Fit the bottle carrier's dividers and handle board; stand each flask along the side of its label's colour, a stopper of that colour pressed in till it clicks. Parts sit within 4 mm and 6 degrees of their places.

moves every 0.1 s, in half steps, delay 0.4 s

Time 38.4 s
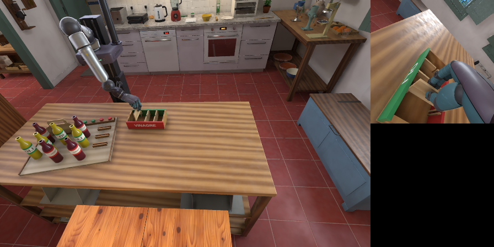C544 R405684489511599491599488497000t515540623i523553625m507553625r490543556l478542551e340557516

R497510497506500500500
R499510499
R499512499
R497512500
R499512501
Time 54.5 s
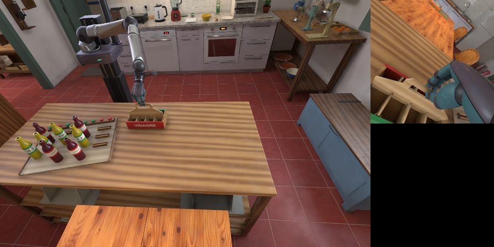C544 R420668482500599488492488401000t515541624i523554625m506554625r490543556l478542551e400578592

R499512501
R499512501
R497512503
R497512503
R497512503
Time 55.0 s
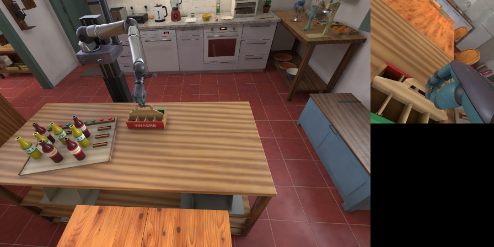C544 R420671482500599488492488401000t515541624i523554625m506554625r490543556l478542551e400580591

R499512501
R497512500
R497510500
hold
hold
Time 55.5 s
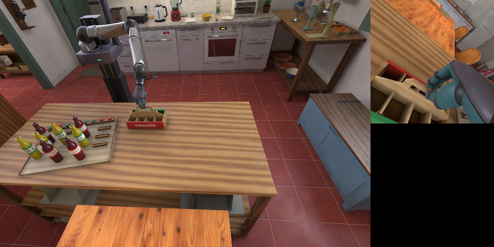C544 R420674482500599488492488401000t515541624i523554625m506554625r490543556l478542551e400583591

hold
Rt503526488i497485493m499487493
R499498501t500499500i500499500m500499500
Rt500498500i499502500m500502500
Rt500497499i500504500m500504500
Rt500493499i500508499m500508499r500499502l500499501
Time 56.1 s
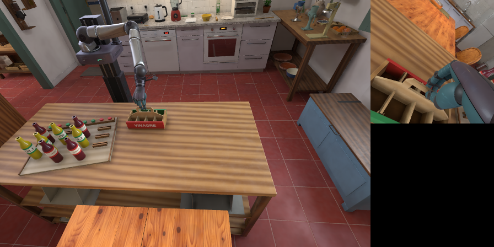C544 R420676482500599488492488401000t515541624i523554625m506554625r490543556l478542551e400584590

R496496502t500497500i500504500m500504500
R496482502t500487500i499513500m499513500r500498506l501498505
R493464499t500487501i500513501m500513501r500499504l501498505
R480442492i500511500m500511500l500499503
R461428483r500498504l501499503
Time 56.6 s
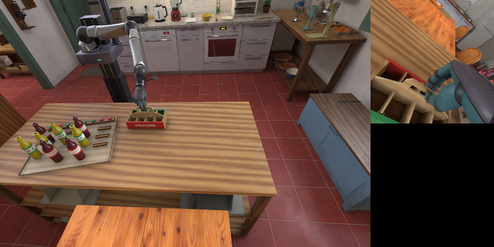C544 R420676482500599488492488401007t515536623i524558625m507558625r490543556l478542551e400584591

R431426468501502501500
R405432455503502500500
R385444444503504500500r500500502l500500501
R375456440504504498500l500500501
R371470439506504500500r500501501
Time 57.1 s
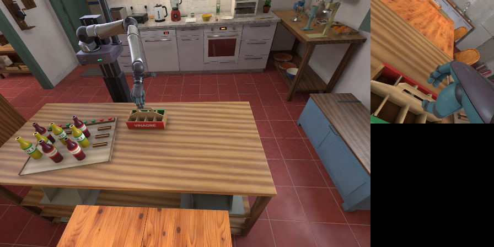C544 R417668481500599488492488401037t515521624i524573625m507573625r490541562l478539556e399577590

R369476437506506500500l500501501
R369482437506506500500
R369486437506506500500
R369488437506506500500
R368492439506506500500
